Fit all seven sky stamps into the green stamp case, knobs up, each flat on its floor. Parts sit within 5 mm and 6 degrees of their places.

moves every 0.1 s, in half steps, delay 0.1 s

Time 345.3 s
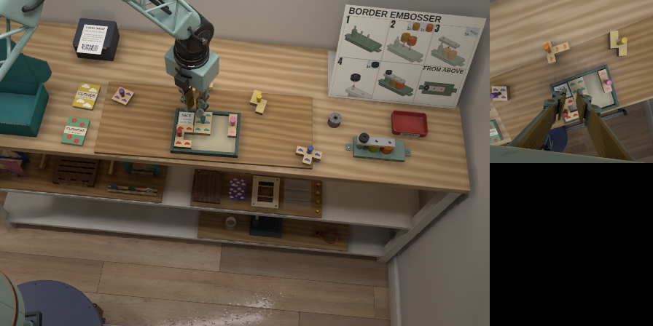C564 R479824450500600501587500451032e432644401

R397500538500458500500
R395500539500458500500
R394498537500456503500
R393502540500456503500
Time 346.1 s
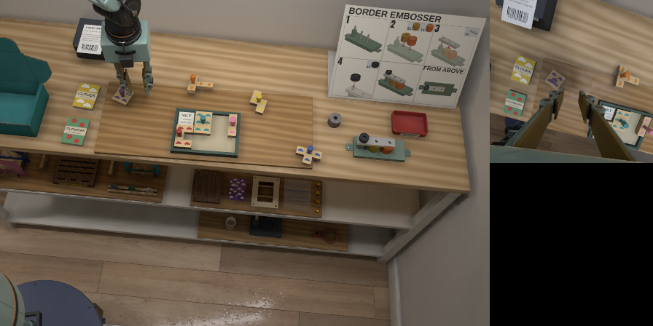C564 R435824466501600500599499511040e406637416

R433516524500474503500
R461512514502484503500
R485506506
R497502502502498503500
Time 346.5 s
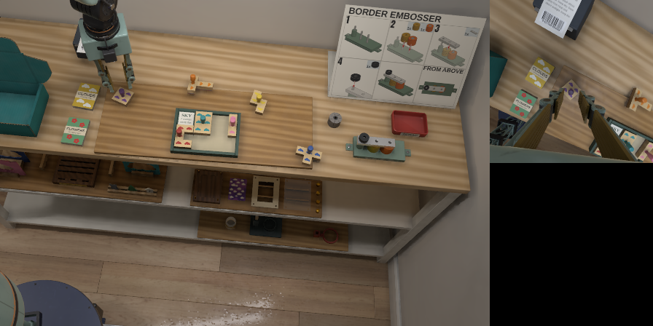C564 R423827471501600500596499528040e397637422

R501500502500500503500
hold
hold
R500504500
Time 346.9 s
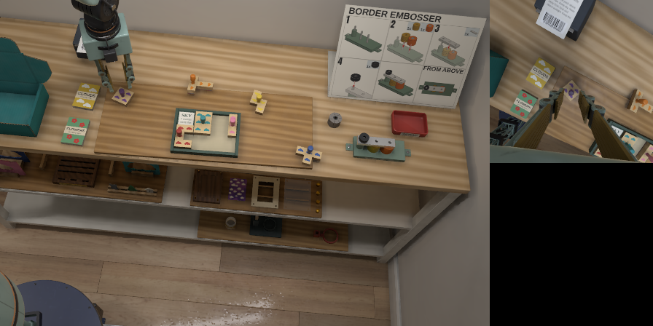C564 R423827471500600500596500528040e397638422

R500510500
R500522500
R500532500
R500538500
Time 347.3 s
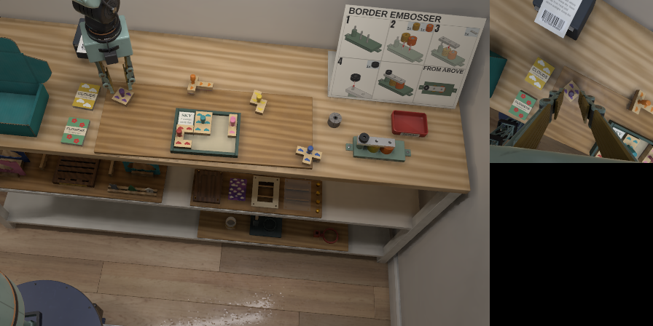C564 R423830471500600500596500528040e398639423

R500536500500500500488
R500526500
R500516500
R499506498502500499500
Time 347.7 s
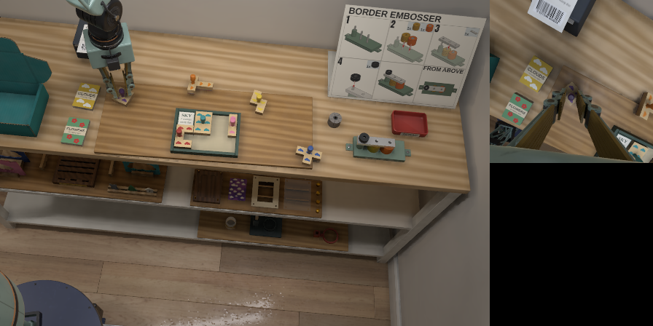C564 R423837471500600500596501528028e399645427

hold
R500500500
R501500502500500500480
hold
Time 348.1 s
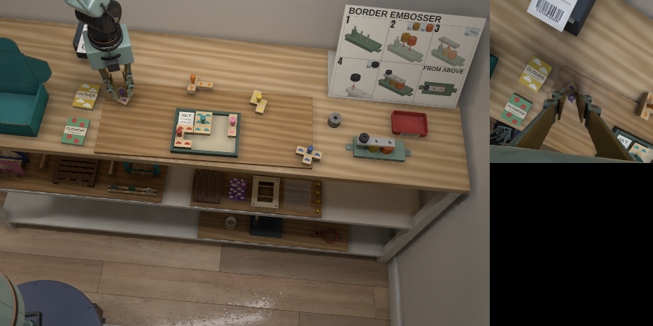C564 R423837471500600500596500528028e400645427

hold
hold
hold
hold
R499488498
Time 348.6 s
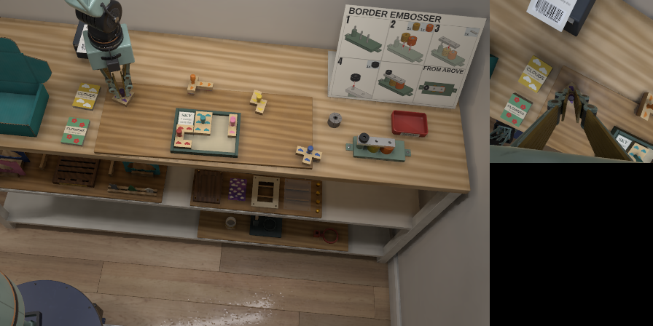C564 R423837471500600500596500528015e400645427

R502474499
R514452495500498500500
R531440492498496501500
R564434483498492501500
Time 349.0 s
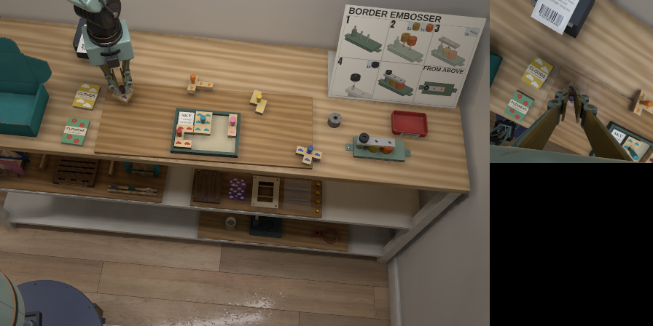C564 R425830470501600501596499529015e399641424

R596442475498488501500
R617464470498484501500
R626484466500482500500
R630498465499482498500
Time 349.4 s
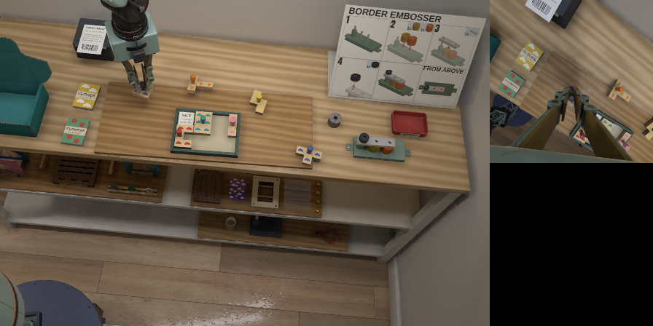C564 R442820466499600500593501536015e407635414

R629500463499484496500
R630500465499484496500
R627500464501482494500
R629502466501482494500
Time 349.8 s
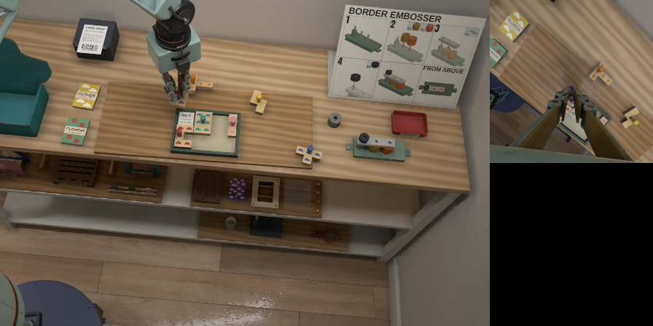C564 R468819458498600500588502548015e423640406

R624504467499484496500
R608510471499486496500
R584522476499488496500
R548532488
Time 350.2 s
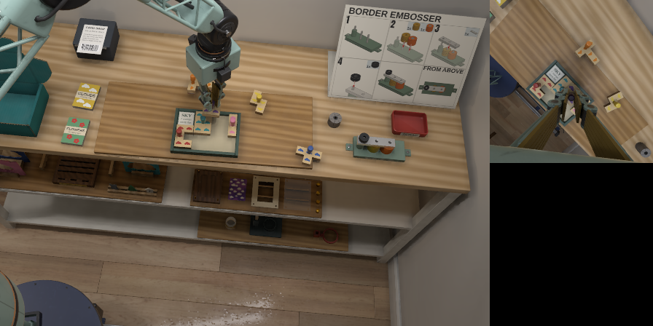C564 R496821451498600500580502559015e437647399

R519540496
R503536500
R498524501
R498512501
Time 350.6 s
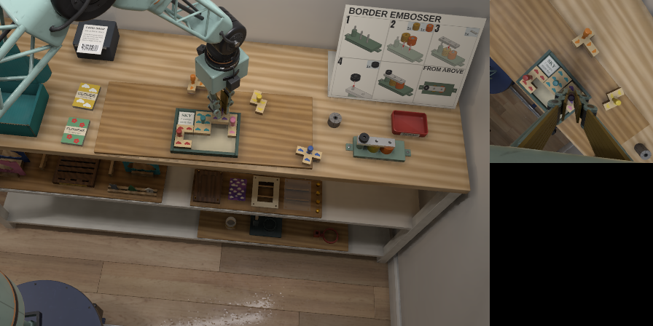C564 R500828450500600500579500561015e442653399

hold
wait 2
R500502500
R500506500
R500510500502498499500
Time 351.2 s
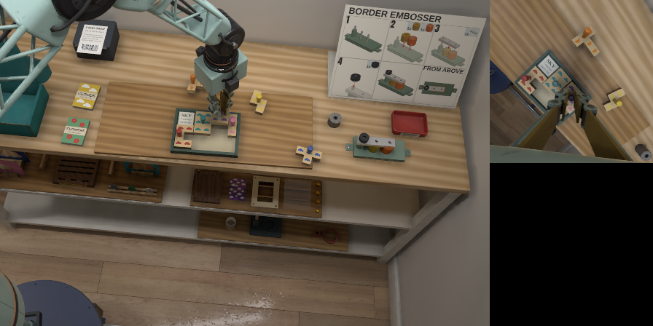C564 R500829450500600500579500561015e442654400

R500512500
R500510500
R500510500
R499510498
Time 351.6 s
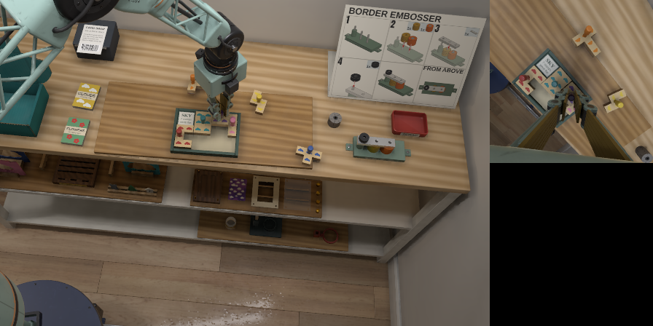C564 R500831450501600500579499561015e442655400

R499512498
R500512500
R500512500
R500510500
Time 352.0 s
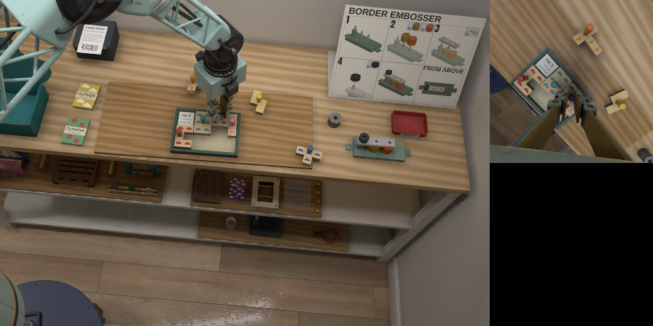C564 R500833450501600500579499561015e443657401

R500508500
hold
hold
hold
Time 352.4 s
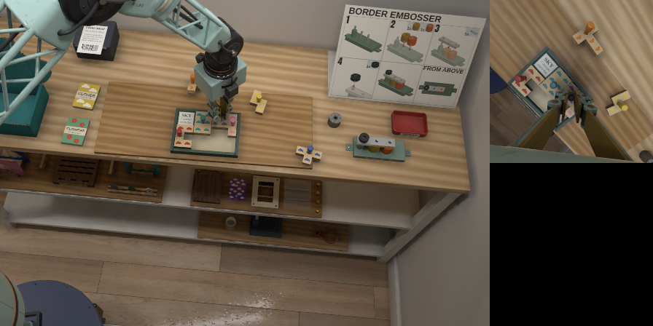C564 R500835450501600500579499561015e444658401

R500500500500500500512
hold
hold
hold
hold
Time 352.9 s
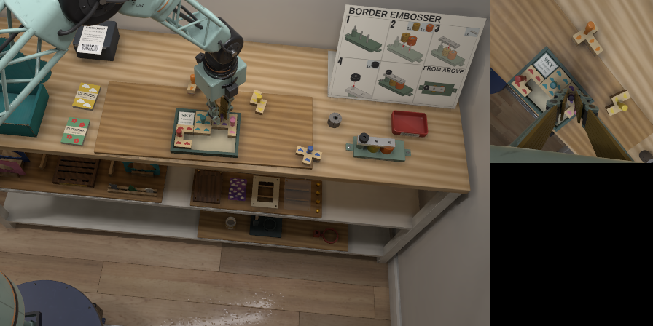C564 R500835450501600500579499561026e444658401

hold
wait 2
R500490500
R500478500
R501460502
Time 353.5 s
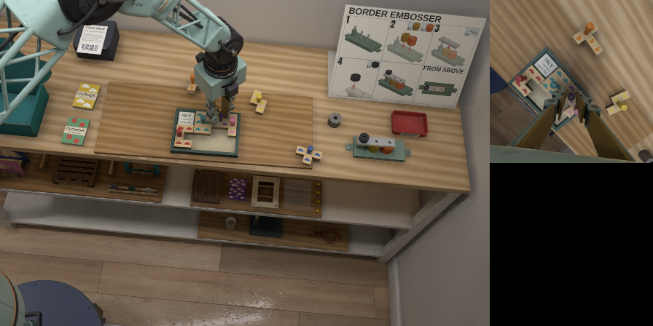C564 R500834450501600500579499561028e443657401

R506452505
R528456519498502501500
R552470534498502501513
R579490551
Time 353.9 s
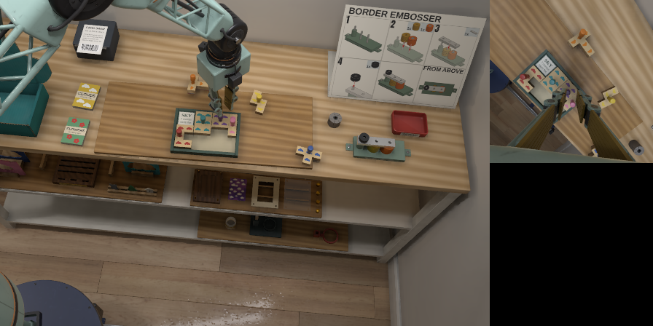C564 R502825451501600501579499561028e442653399

R595500562500502500500
R600510566
R591518560502502499500
R566518543
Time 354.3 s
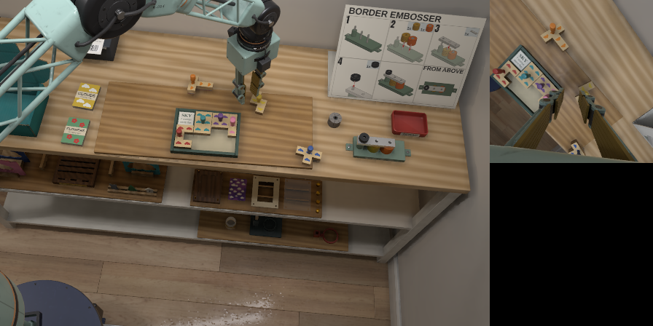C564 R522824465499600499580502560041e449668403

R542516527
R518508511504502495500
R507504503
hold
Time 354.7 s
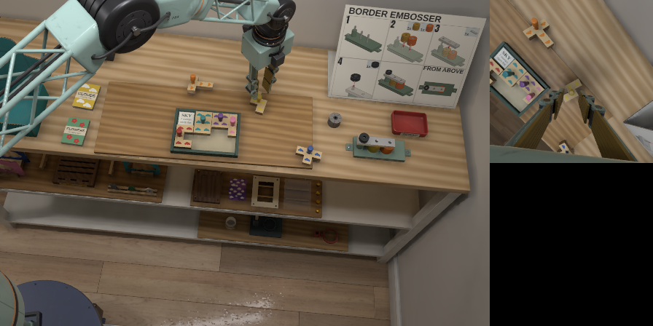C564 R530827469499600499581502559041e453680406

hold
R501506502
R501510502
R503522500
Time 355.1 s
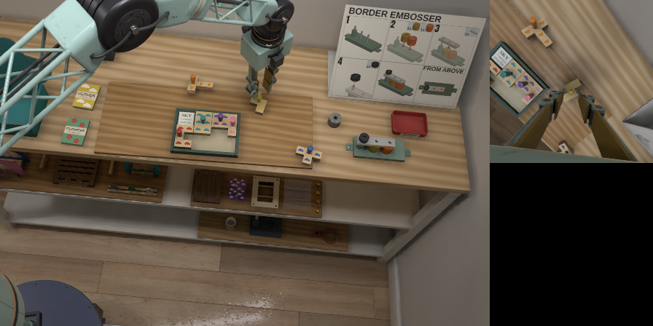C564 R530827469500600500581500559041e453679405

R502532499
R500538500
R500536500500500500488
R500526500
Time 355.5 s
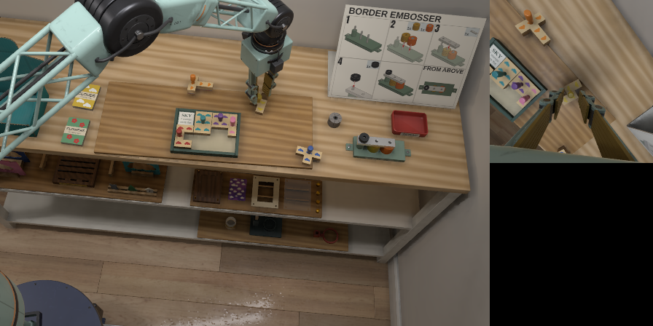C564 R530834469500600500581500559041e454684406

R500518500
R500506500
hold
R500500500
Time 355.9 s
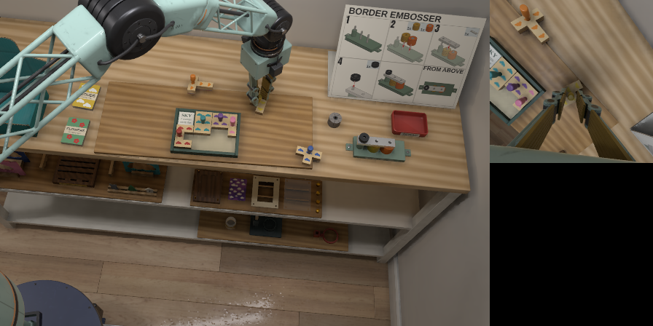C564 R530837469500600500581500559029e455686407

R500500500500500500480
hold
hold
hold
hold
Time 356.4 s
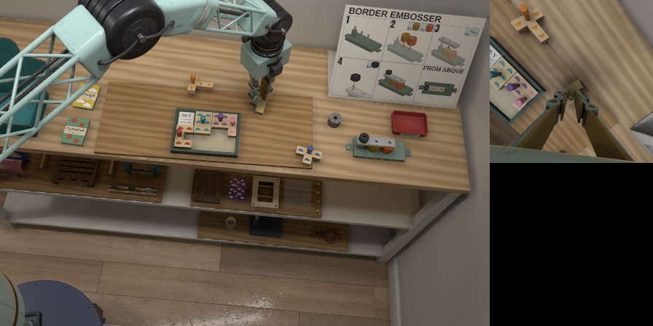C564 R530837469500600500581500559016e455686407

hold
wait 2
R500490500
R500476500
R498452497500508500500
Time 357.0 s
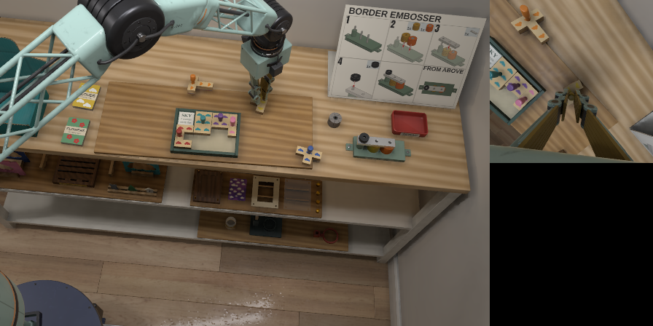C564 R530836469500600500581500559015e455686407

R493438490500518500500
R487432482500538500500
R483438473500556503500
R480462470498568504500
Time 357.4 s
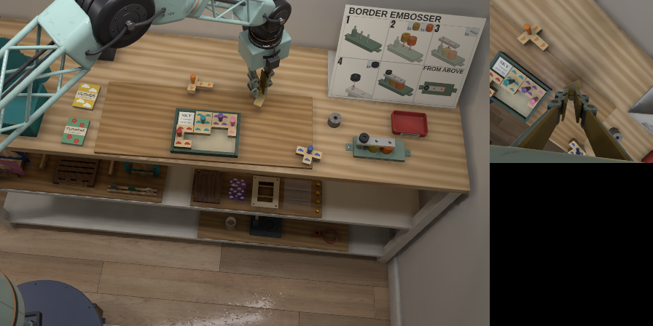C564 R528823467502600501591498542015e452675404

R478482466498574504500
R477498468498578504500
R477498468498576501500
R477498465498576501500
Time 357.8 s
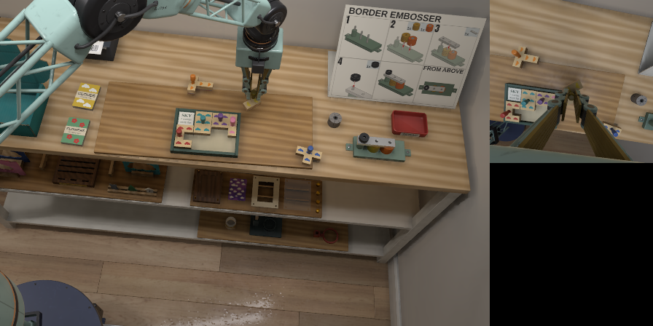C564 R524820460500600501599500488015e450666400

R477500465497576502500
R477498465498576504500
R477500468500576503500
R477500468498576501500
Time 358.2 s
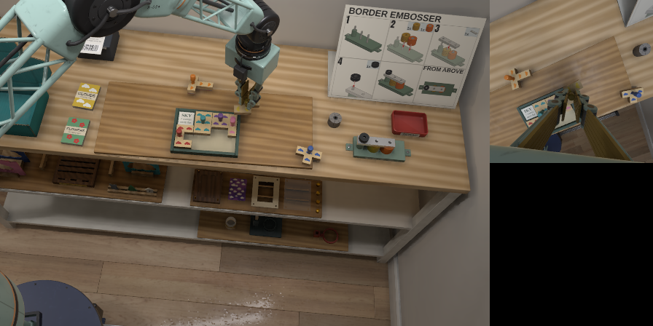C564 R519820453500600500578500437015e448659397

R478498466498576501500
R477500465497576502500
R477500465497576502500
R478498466498576501500
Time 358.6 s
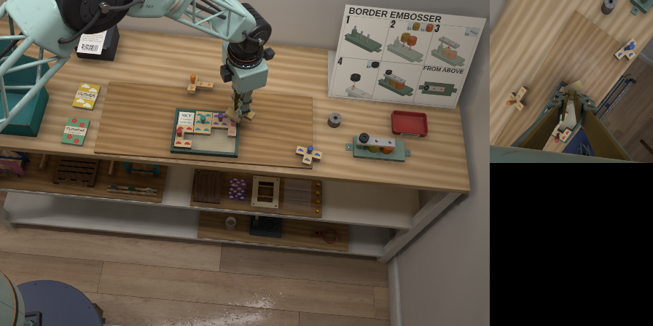C564 R514820446500600500532500405015e447654394

R478500466498576501500
R477500465498576501500
R477500468497576502500
R478508469497572502500
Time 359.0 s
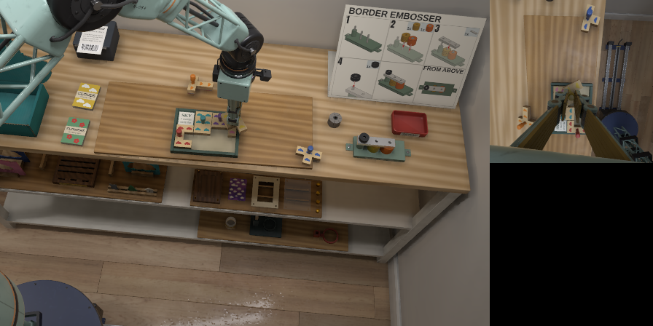C564 R509820438500600500476500403015e445649391

R482520471498564501500
R486534478498546501500
R491538487498528501500
R496534495498512501500
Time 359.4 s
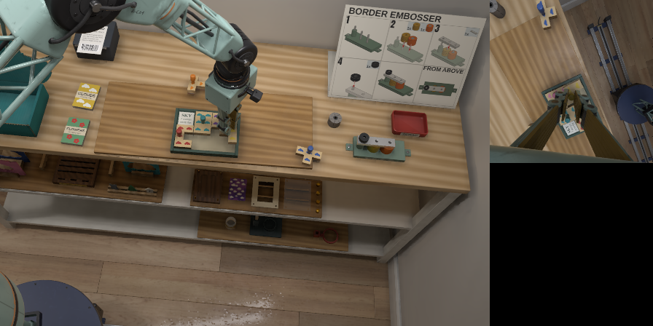C564 R506824433499600499439499420015e446648389

R499522498
R500508500
hold
hold
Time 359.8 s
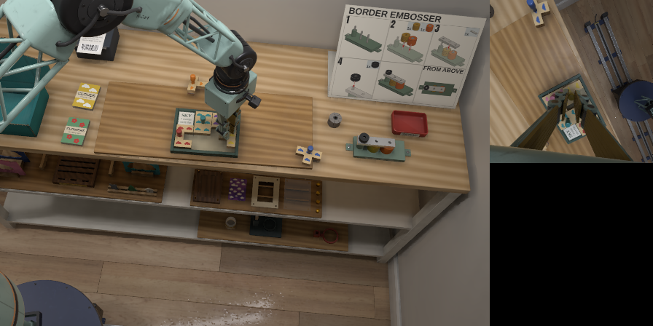C564 R505829433498600499437498422015e448651390

hold
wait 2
R500504500502502499500
R499508498
R499512498
